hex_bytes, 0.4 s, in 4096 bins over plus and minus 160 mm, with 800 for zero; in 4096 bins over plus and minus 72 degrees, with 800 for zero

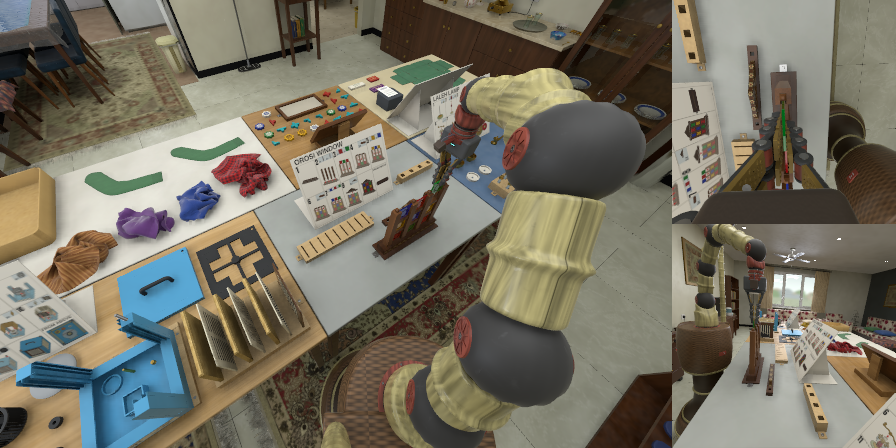R 345 594 602, 1 100 1, 55 0 -84, 3. Base. Camera 878, 0 81 58, 100 0 0

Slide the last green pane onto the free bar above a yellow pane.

8018089D9800800800FFF800800800
